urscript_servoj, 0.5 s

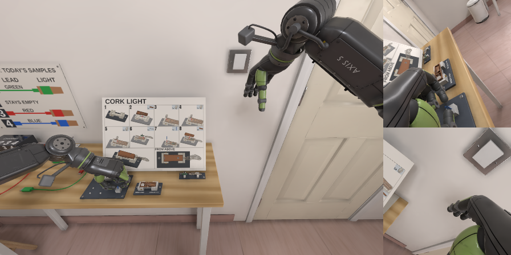R joints 111 38 -70 83 -104 98 -138, 550 -203 1109, 0 0 -100, 100 0 0, 96, tips 15 -12 123, 21 106 124, 4 106 125, -13 107 122, -28 104 102. L joints 93 64 -102 92 134 -61 -73, 457 248 818, 1 -14 -99, -8 99 -14, 4, tips 18 -33 106, 18 -61 108, 6 -44 74, -10 -40 66, -21 -39 59. Torso joints 282. Base. Camera 112 -1 1274, 86 -2 -52, -2 -100 0
servoj([1.9330, 0.6637, -1.2253, 1.4554, -1.8122, 1.7085, -2.4052]) # right
rq_move(0) # right
set_thumb([0.015, -0.012, 0.123]) # right
set_index([0.021, 0.106, 0.124]) # right
set_middle([0.004, 0.106, 0.125]) # right
set_ring([-0.013, 0.107, 0.122]) # right
set_little([-0.028, 0.104, 0.102]) # right
servoj([1.6165, 1.1232, -1.7717, 1.6103, 2.3423, -1.0631, -1.2660]) # left
rq_move(244) # left
set_thumb([0.018, -0.033, 0.106]) # left
set_index([0.018, -0.061, 0.108]) # left
set_middle([0.006, -0.044, 0.074]) # left
set_ring([-0.010, -0.040, 0.066]) # left
set_little([-0.021, -0.039, 0.059]) # left
set_torso([0.282])
set_base([0.000, 0.000, 0.0000])

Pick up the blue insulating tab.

servoj([1.6168, 1.1242, -1.7717, 1.6113, 2.3416, -1.0628, -1.2653]) # left
rq_move(255) # left
set_thumb([0.018, -0.037, 0.106]) # left
set_index([0.019, -0.053, 0.108]) # left
set_middle([0.006, -0.043, 0.074]) # left
